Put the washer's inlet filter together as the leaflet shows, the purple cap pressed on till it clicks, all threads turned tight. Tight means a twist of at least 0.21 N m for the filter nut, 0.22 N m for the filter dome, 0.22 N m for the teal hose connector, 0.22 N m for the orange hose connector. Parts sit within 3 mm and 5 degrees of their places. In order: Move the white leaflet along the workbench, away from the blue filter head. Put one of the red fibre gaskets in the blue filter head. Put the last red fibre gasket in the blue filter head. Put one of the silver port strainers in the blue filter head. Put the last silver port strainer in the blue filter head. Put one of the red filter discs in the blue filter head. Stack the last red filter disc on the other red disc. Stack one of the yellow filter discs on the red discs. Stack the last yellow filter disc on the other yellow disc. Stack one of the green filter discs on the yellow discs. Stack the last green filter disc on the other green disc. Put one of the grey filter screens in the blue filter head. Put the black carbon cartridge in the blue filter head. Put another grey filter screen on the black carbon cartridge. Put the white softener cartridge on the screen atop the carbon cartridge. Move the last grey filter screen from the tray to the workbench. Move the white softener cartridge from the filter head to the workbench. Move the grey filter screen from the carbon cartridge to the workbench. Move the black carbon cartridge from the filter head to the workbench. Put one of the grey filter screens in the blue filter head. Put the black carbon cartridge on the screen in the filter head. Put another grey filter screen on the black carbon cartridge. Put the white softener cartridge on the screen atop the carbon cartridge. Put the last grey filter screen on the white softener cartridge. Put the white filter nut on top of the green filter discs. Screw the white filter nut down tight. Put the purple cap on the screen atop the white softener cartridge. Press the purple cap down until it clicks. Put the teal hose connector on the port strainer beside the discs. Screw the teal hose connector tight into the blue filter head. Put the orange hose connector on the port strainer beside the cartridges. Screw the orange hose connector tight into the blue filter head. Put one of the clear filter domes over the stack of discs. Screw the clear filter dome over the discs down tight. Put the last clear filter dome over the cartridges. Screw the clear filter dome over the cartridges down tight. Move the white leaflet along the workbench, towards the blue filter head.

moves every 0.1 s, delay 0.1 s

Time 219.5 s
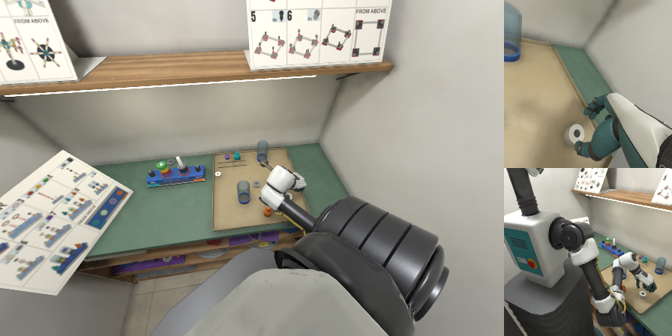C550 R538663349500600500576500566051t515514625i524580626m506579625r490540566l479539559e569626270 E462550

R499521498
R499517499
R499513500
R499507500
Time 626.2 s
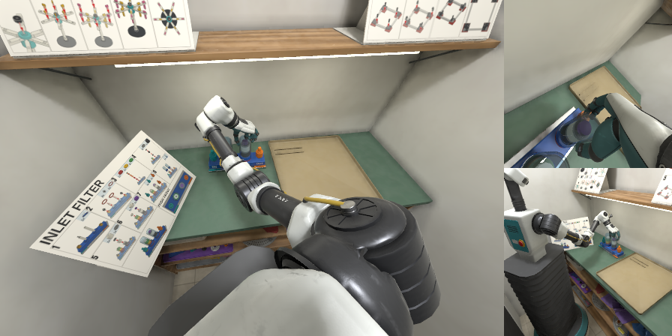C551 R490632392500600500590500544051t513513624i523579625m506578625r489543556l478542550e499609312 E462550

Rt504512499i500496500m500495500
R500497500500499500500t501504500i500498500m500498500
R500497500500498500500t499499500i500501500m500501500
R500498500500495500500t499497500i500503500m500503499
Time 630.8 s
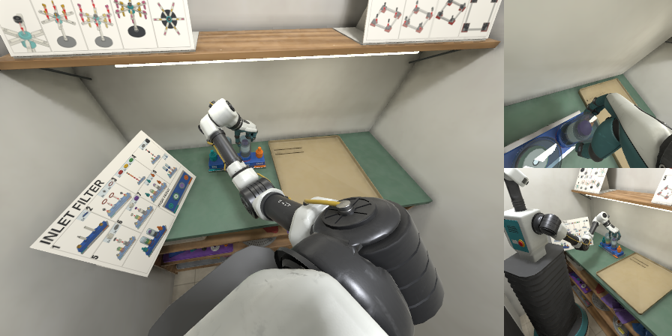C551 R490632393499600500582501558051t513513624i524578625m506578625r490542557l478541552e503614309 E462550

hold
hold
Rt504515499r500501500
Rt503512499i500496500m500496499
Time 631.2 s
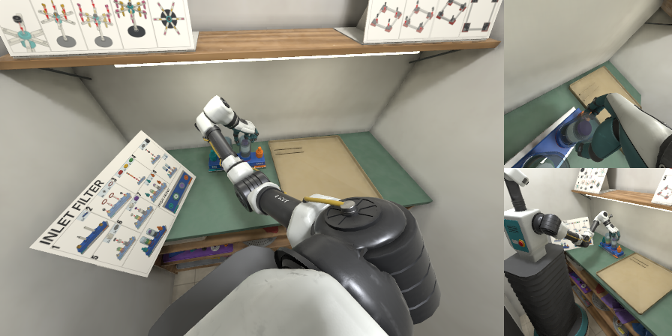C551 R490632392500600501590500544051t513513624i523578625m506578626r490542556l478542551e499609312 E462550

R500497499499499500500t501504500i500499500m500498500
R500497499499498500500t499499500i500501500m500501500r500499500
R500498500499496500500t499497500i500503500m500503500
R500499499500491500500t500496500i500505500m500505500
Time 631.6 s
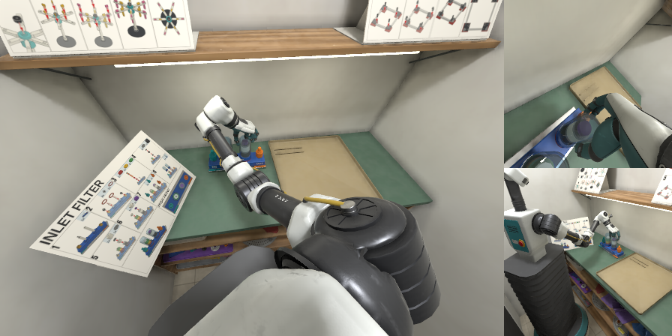C551 R490632393500600500589500545054t513511625i524579625m506580626r490542556l478542551e499609312 E462550

R500499499500474500500t501494500i500506500m500507500r500499502l500500502
R500499498500456500500t501496500r500499506l501498505
R500499498500444500500t501499500r500499505l501497506
R500498498500441500500t501501500i500501500l500499503
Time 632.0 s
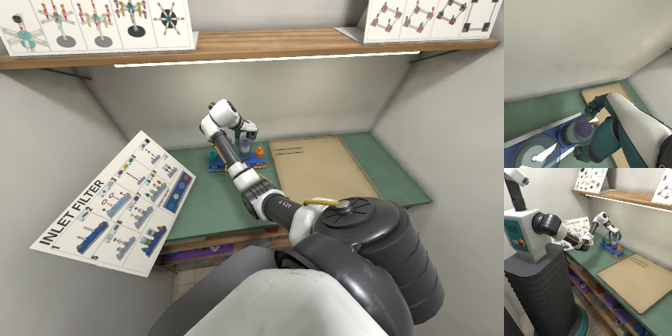C551 R490632393500600499556501583065t514506625i524586625m506587626r490541561l478540555e508617307 E462550

R500498499500440500500r500500502l500500502
R499498499500440501500r500500502l500500502
R499498498500440501500r500500502
R499498498500440501500r500500502
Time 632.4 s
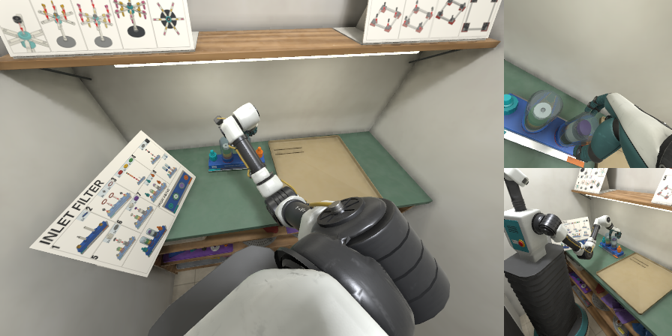C551 R489632393501600499479501598065t515507625i524586625m506587626r490541563l478540558e528621307 E462550

R500498498500439501500r500500502l501500501
R500498498499440501500r500500502
R500497499499441501500
R499497499499444502500l500499501
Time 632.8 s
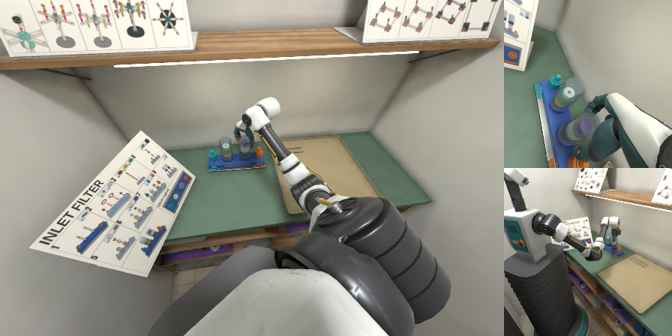C551 R489632392502600500420502559065t515507625i524586625m506587626r490540565l479540559e542615313 E462550

R499497499500461502500
R499497499500481502500
hold
hold
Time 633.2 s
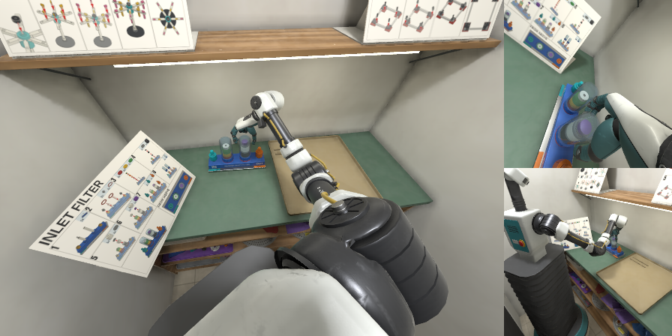C551 R489632392500600500402500518065t515507625i524586625m506587626r490540566l478539560e543607321 E462550

hold
hold
Rt500503500i500496500m500496500
Rt500504500i500495500m500495500
Rt500504500i500495500m500495500
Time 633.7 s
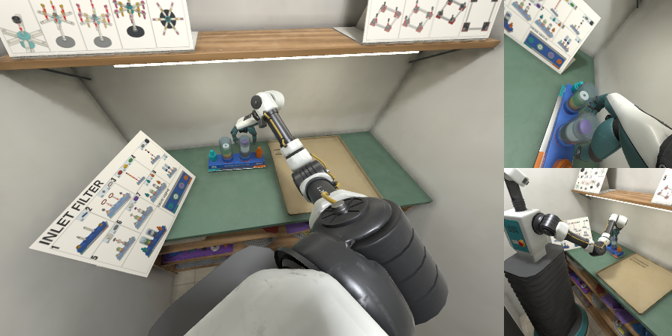C551 R489632393500600500402500518064t515507625i524585625m506586626r490540566l478539560e543607321 E462550

Rt500504500i500495500m500495500
Rt500504500i500495500m500494500
Rt500504500i499500500m500494500
Rt500501500i500499500m500499499
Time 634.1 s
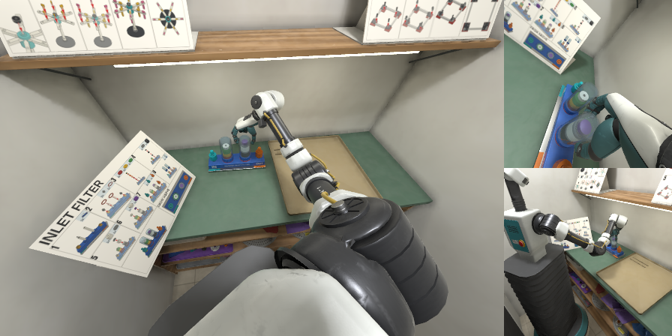C551 R489632392500600500402500519053t515512625i523580625m506579626r490540566l478539560e543607321 E462550

Rt501506500i500497500m500497499r500500499l501500499
Rt501511499i500494499m500495498r500500497l501500497
Rt501513498i499493499m500493498
R500498498500501500500t501513498i499492499m500492498r500500497l501500497
R500498498500517500500r500500497l501500497
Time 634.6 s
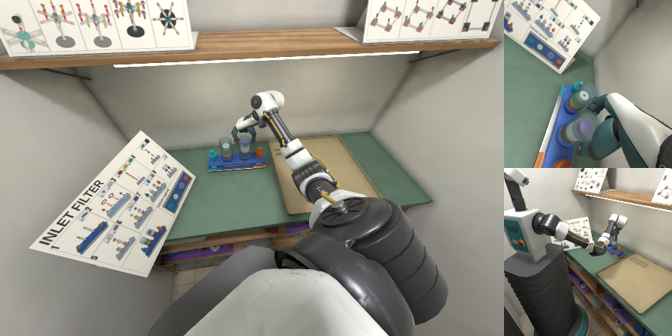C551 R489632392500600500402500519051t515514624i524579625m506579625r490540563l479539557e543607321 E462550

R501498499500537499500
R501498498500552499500r500500497l500500498
R500498498500557500500l500500498
R500498499500558500500r500501497
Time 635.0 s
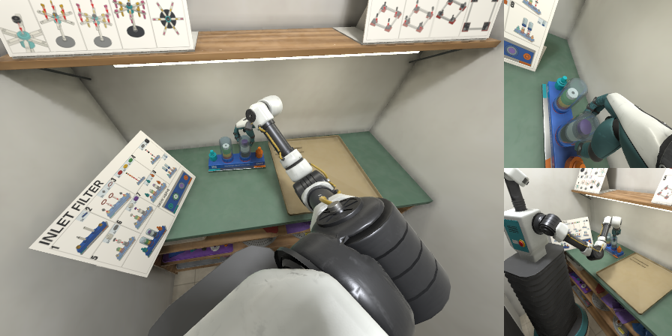C551 R489632393500600499430501571051t515514624i524579625m506579625r490540559l479539554e543615313 E462550

R500498499500559500500
R499498499500560499500m500493499l500501499
R499498499500561499500
R499498499500561498500r499501499l500501499
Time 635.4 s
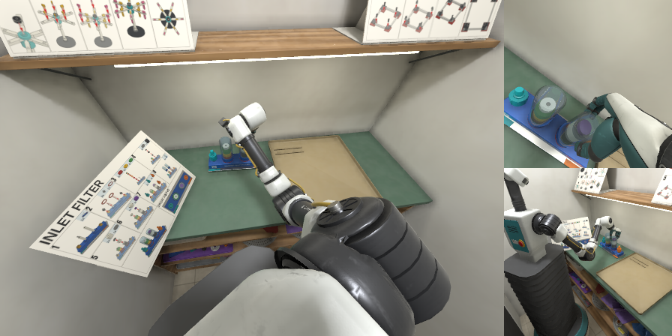C551 R489632393499600499492501600051t515513624i524579625m506578625r490541557l479540552e529621307 E462550

R499498499500562498500
R499498499500561499500
R499497499500561499500m500495499r500501499l500501499
R499497499499551499500
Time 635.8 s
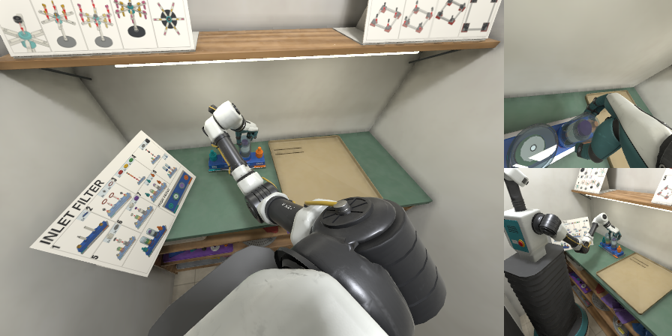C551 R490632393499600500576501565051t514512624i524578625m506577625r490542557l478541551e504614309 E462550

R499497499499529499500
R500497499500511499500
hold
hold
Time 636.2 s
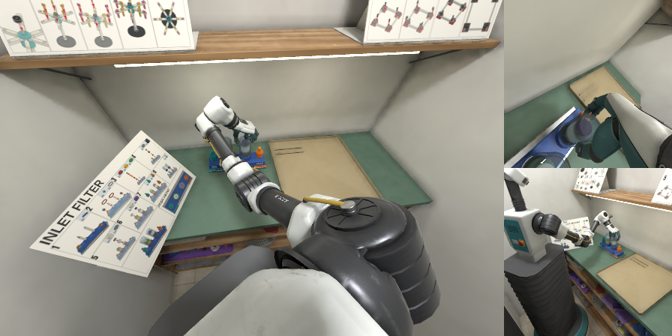C551 R490632392500600501590500544051t513512624i524578625m506578625r490542556l478541551e499609312 E462550

R499497499499499500500t503512499i500496499m500495499
R499497499499497501500t501504500i500498500m500498500
R500497499500495501500t500499500i500501500m500501500
R500498499500490500500t499497500i500503500m500503500
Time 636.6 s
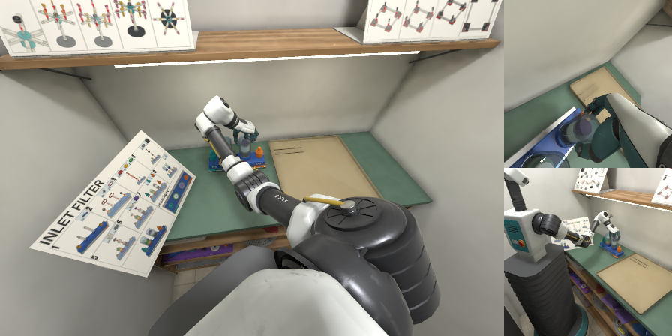C551 R490632392500600500589500546053t514511624i524579625m506578626r490542556l478541551e500609312 E462550

R499499499500473500500t499495500i500505500m500505500
R499499499500455500500t500494500i500507500m500507500r500498503l501498502
R501499498500443500500t501498500r500498506l501498505
R501498498500441500500t502500500r500498506l500499504
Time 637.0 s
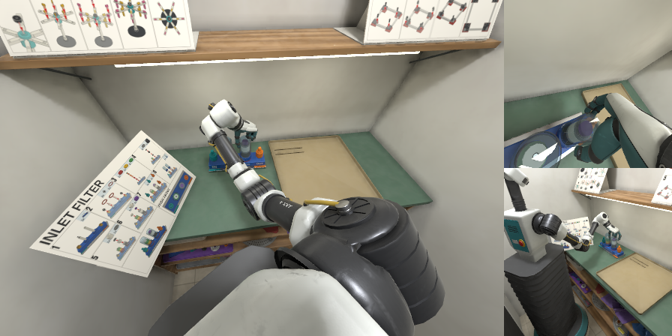C551 R490632393500600499554501584065t513506624i524586625m506585625r490540559l479539553e509618307 E462550

R500498498500440500500r500500503l500500503
R499498499500440501500t501501500r500500502l500500502
R499498499500440501500r500500502
R500498498500440501500r500500502l500500502
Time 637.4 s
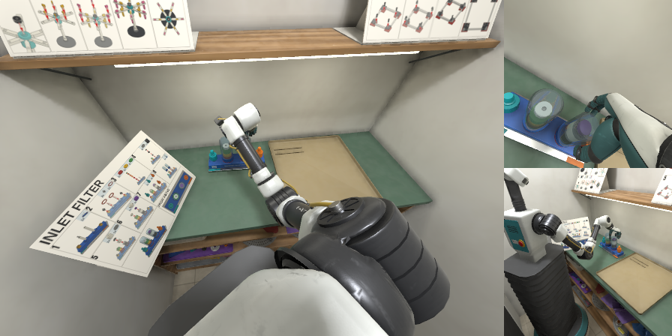C551 R489632393501600499486501599065t515507624i524586625m506586625r490540563l478539557e523621306 E462550

R500498498500440501500r500500502
R500498498499440501500r500500502l501500502
R499498499499442502500
R499497499499445502500
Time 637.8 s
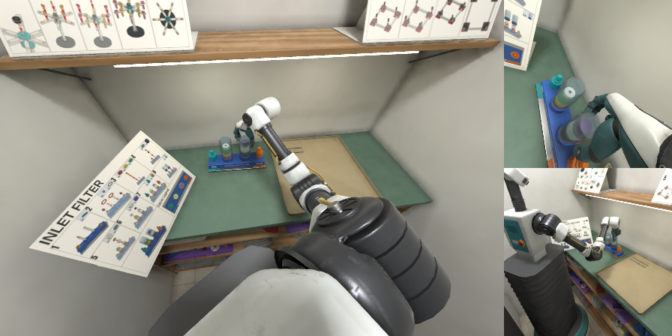C551 R489632393502600500413501550064t515507624i524586625m506586625r490540566l479539559e544612316 E462550

R499497499500462502500
hold
hold
hold
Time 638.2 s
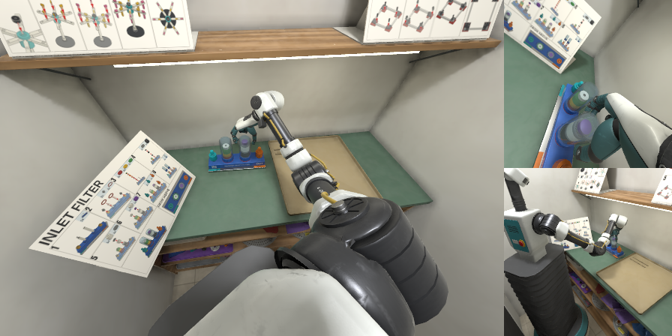C551 R489632392500600500402500518064t515507624i524586625m506586625r490540566l479539559e543607321 E462550

hold
hold
Rt500506500i500495500m500495500
Ri500494500
Rt500506500i500494500m500495500
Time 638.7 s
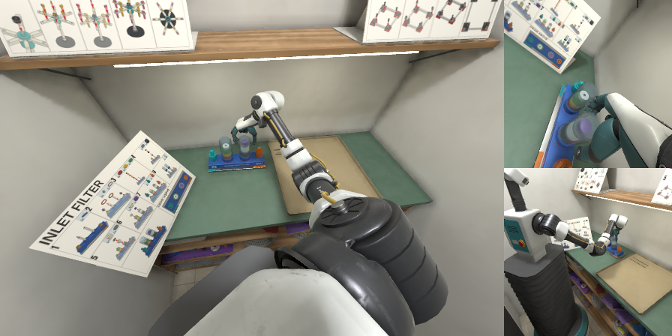C551 R489632393500600500402500519059t515510624i524584625m506584625r490540566l479539559e543607321 E462550

Rt500505500i500495500m500495500
R500498498i500500501m500495500
Rt500499500m500499500
Rt501508500i500495500m500497499r500500499
Rt501517498i499491499m500492498r500500497l500500498
R500498498500502500500t502524496i499488498m500489497
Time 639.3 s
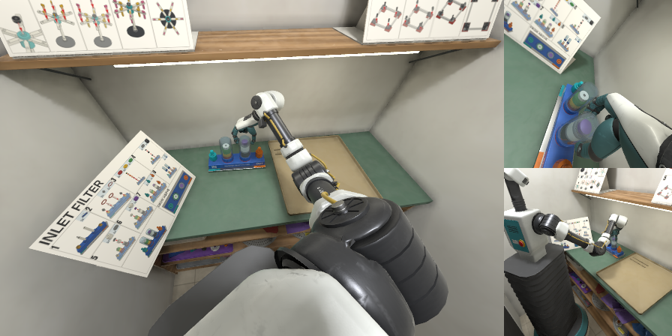C551 R489632392500600500402500519051t515514624i524580626m506579625r490540565l479539559e543607321 E462550

R500498498500519499500m500489497r500500497l501500497
R500498499500539499500t502524495i499487498m500487497r500500497
R500498498500552500500l501501498
R500498498500557500500r500500497l500500498
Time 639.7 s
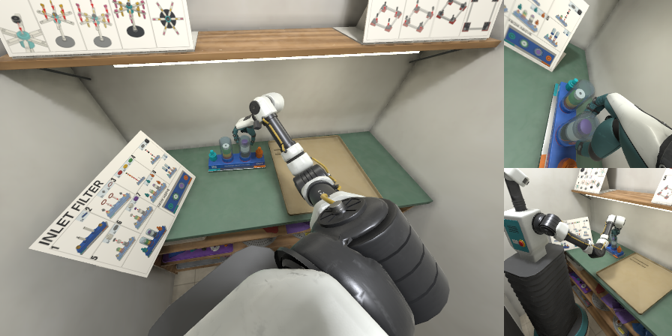C551 R489632392501600500413501550049t515515624i524580626m506579625r490540561l479539556e545613315 E462550

R499498499500558500500
R499498499500559500500r500501497l500500498
R499498499501560499500
R499498499500561499500
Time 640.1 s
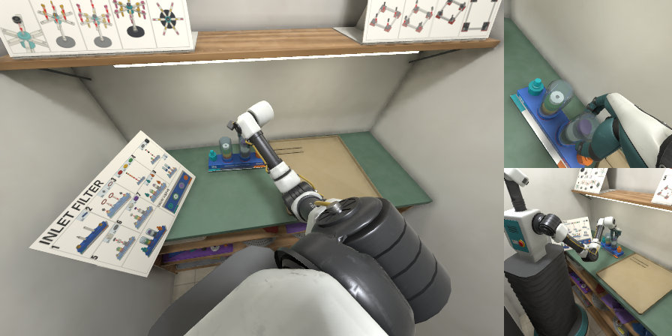C551 R489632393499600499474500596049t514514624i524579625m506578625r490540558l479540553e528621307 E462550

R499498499500562499500t503524495m500489497r500501498l500501498
R499498500500561499500
R499498500500561498500
R500497499499562499500t506525496r499502499l500501499
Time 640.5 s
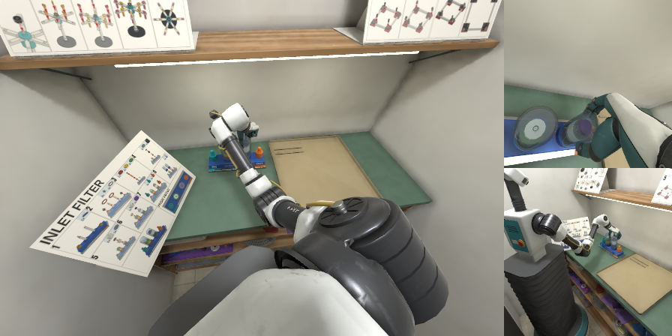C551 R489632393499600500553501585049t511514624i525578625m507578625r490541556l478541551e507617307 E462550

R500497498499550499500t511525496i498491499
R500497499500528499500t517525496m498488497
R499496500500510499500t521525496i497490498
R498496501500503500500t523524496
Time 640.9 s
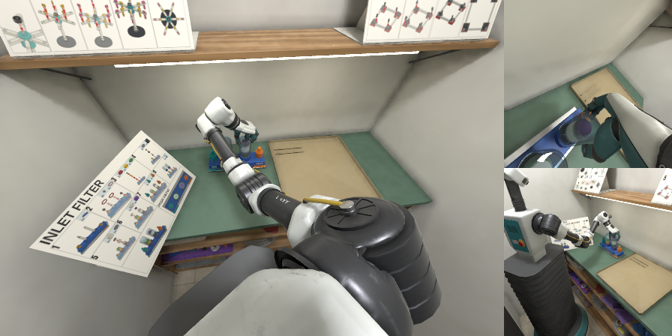C551 R490632392500600500589500546046t502516623i525577625m507577625r490543556l478542551e500610311 E462550

hold
Rt515518498i498491499m500494499
Rt506506500i499497500m500498500
Rt500499500i500501500m500501500
Rt500496500i500503500m500503500
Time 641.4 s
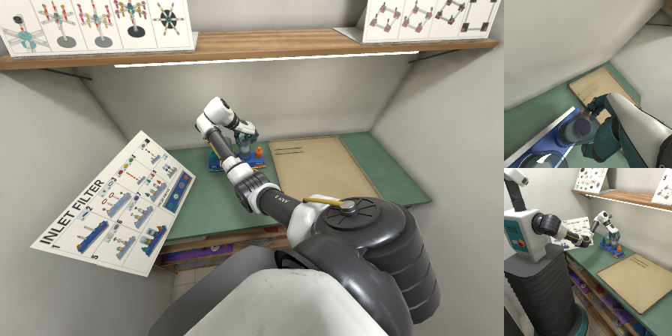C551 R490632392500600500589500545046t502516623i525578625m506576625r490543556l478542551e499609312 E462550

Rt502495500i500505500m500505500
Rt508489501i500510500m501512500r500498504l500499504
Rt510491501i499507500m501512500r500499504l500499503
Rt509495501m501506500r500498507l501498505
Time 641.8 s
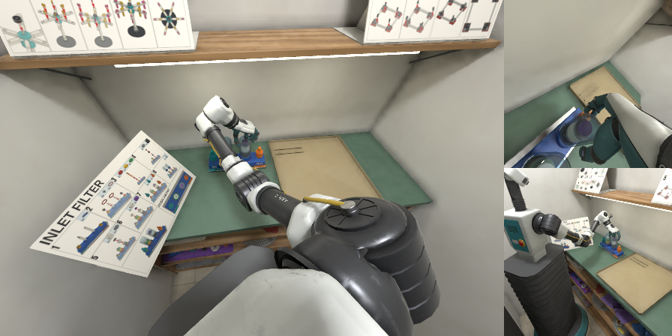C551 R489632393500600500590500544068t508505624i525587625m506588625r490542559l478541553e499609312 E462550

Rt506500501r500500504l500500503
Rm500498500r500500503l500500503
Rr500500502l500500503
Rr500500502l501500502
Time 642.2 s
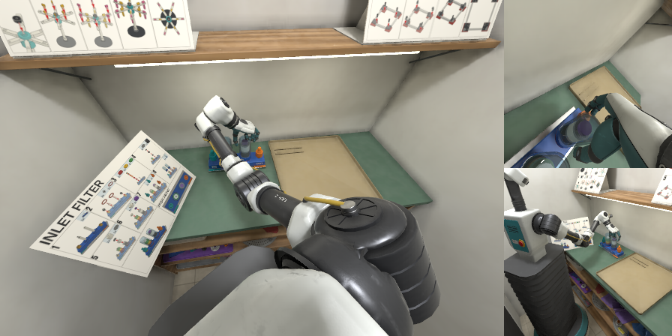C551 R489632393500600500590500544068t514505625i524588625m506588625r490541563l478540557e499609312 E462550

Rr500500502
Rr500500501l501500501
Rr500499501
Rl500499501
R500496499
R500489499e501490501
R500480499e501480501
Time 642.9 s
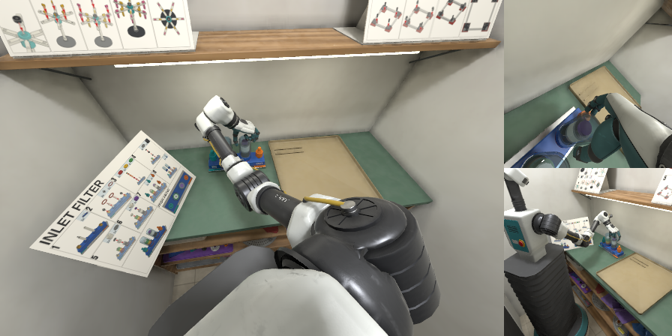C551 R489632393500600500590500544068t514505625i524588625m506588625r490540566l478539560e499609312 E462550

R500472499e501473500
R500473498e501473500
R500478498e501476500
R500485498e501481499
